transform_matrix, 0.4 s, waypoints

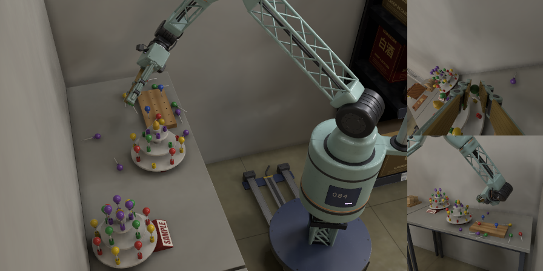R -62 -875 193, 87 -32 -38, -50 -56 -66, 23. Base. Camera 1372 -430 1397, -72 -7 -69, -11 99 0
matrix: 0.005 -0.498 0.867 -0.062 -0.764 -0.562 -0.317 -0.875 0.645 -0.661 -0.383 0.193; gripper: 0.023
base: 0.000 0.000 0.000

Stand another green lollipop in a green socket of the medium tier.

matrix: -0.002 -0.258 0.966 0.004 -0.635 -0.746 -0.200 -0.831 0.772 -0.614 -0.162 0.206; gripper: 0.000
